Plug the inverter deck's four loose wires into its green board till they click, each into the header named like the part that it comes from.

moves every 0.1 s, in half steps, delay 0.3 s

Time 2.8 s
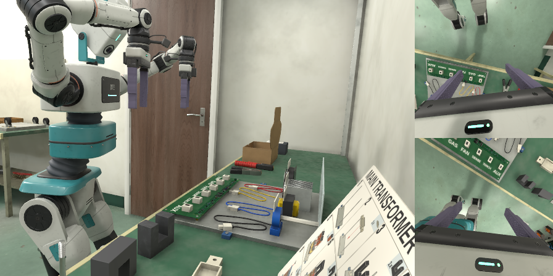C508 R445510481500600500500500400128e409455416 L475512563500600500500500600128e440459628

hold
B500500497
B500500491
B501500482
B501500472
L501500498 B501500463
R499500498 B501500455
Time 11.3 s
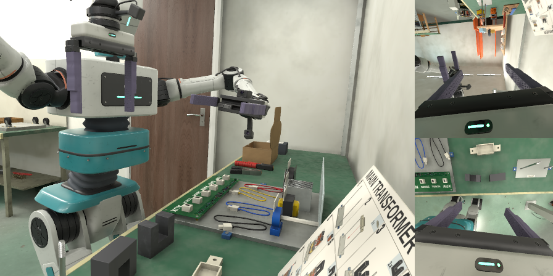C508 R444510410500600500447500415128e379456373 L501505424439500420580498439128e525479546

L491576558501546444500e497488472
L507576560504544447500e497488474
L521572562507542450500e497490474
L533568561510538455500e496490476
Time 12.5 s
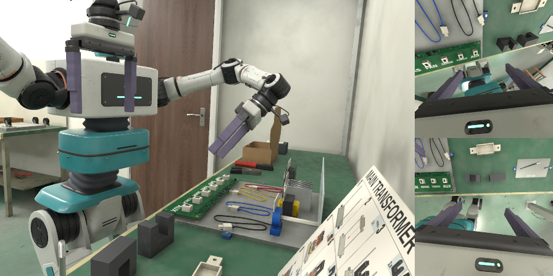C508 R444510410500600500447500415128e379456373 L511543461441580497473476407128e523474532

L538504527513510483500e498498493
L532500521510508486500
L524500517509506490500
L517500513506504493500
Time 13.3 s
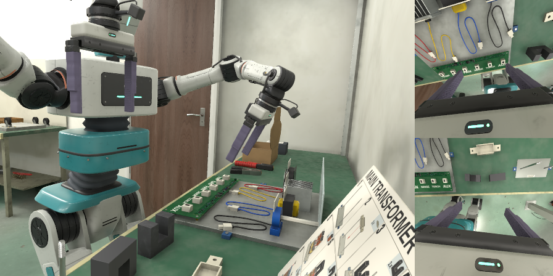C508 R444510410500600500447500415128e379456373 L526545472462590519455499411128e522472528

hold
L500512500500500500460
L500530500500500500460
L500554500500498500460
L500574500
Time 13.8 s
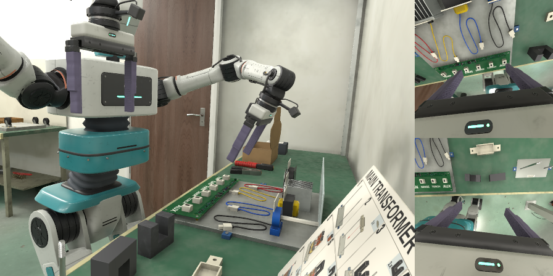C508 R444510410500600500447500415128e379456373 L526545472462591519454500411128e522472527

L500584500500500500460
L500584500501500498460
L500574500499500498460
L498562499498500499467
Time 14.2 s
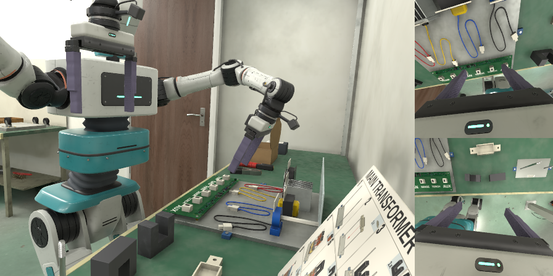C508 R444510410500600500447500415128e379456373 L526561472462590519455500411087e524479526

L500544500
L500528500
L500512500
hold
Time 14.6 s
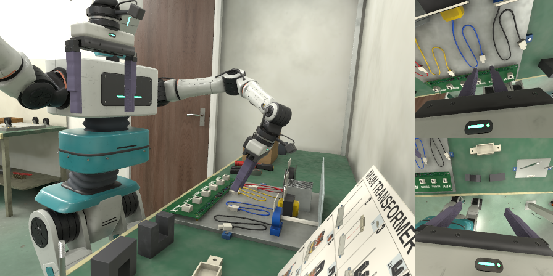C508 R444510410500600500447500415128e379456373 L526575472462591519455500411032e525487525

hold
hold
hold
L500508500
L502518501500498500500
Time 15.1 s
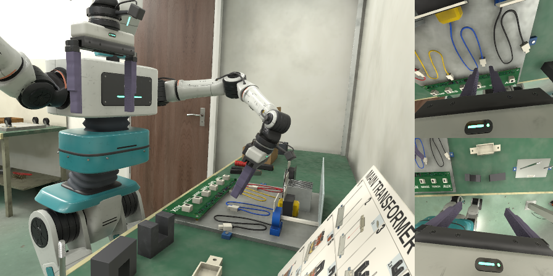C508 R444510410500600500447500415128e379456373 L526576472462591519455500411032e525487525

L502530501
L500536500500498500500
L499536502
L500530500
L500522500
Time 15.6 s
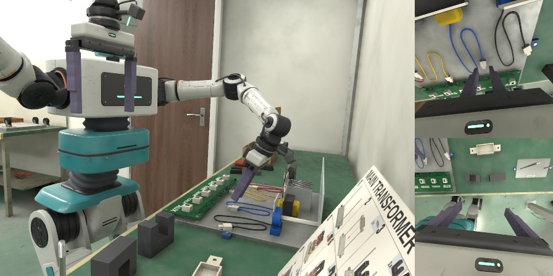C508 R444510410500600500447500415128e379456373 L526581472462591518456500410032e526491524

L500514500
hold
hold
L500500500500500500468
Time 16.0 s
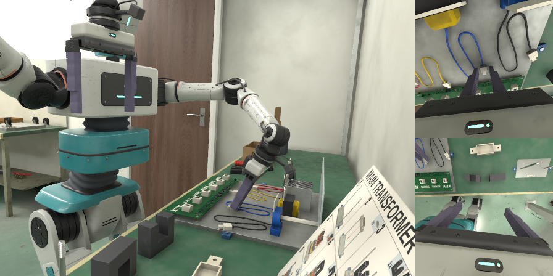C508 R444510410500600500447500415128e379456373 L526587473462591518456500410032e526494523

hold
hold
hold
hold
hold
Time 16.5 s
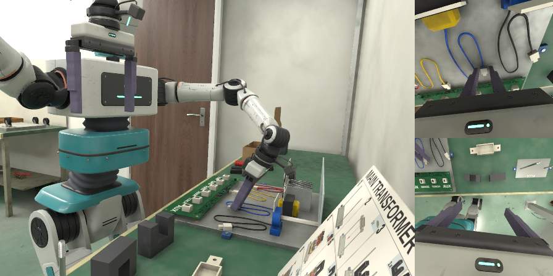C508 R444510410500600500447500415128e379456373 L526587473462591518456500410030e526494523

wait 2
L501486498
L497468497498500499500
L489452495489508495500
L484442491477518492500
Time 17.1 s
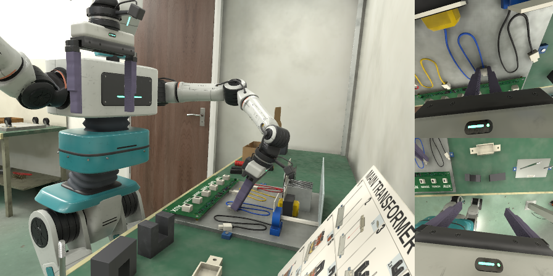C508 R444510410500600500447500415128e379456373 L526587473462591518456500410020e526493523

L476442487464526486500e500442570
L467448485455532484500e497450588
L461454485451538483500
L455460482451538483500
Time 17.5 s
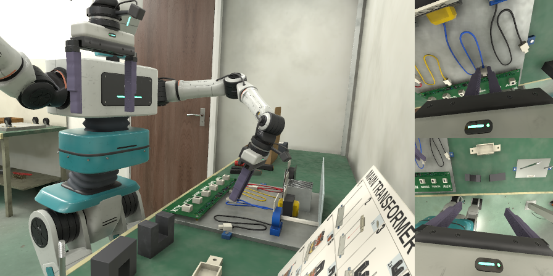C508 R444510410500600500447500415128e379456373 L523575470470595507445489417020e526483534

L451468483451538483500
L449474482451538483500
L448480484451538483500
L448486484449538482500
